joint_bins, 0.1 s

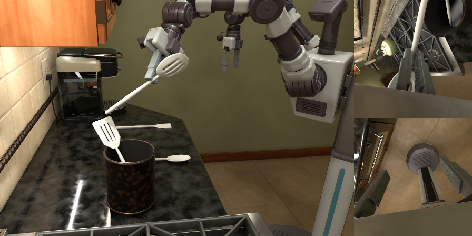R joints 136 -4 -101 81 -84 48 173, 443 54 271, 0 0 -100, 0 -100 0, 104. L joints -15 146 -21 71 -70 20 -109, 331 758 358, -11 68 -73, -21 -73 -65, 9. Torso joints 708. Camera -172 1334 567, 54 -75 -37, -81 -59 3

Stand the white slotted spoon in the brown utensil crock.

128 128 128 128 128 128 128 255 131 123 125 125 130 121 107 0 128
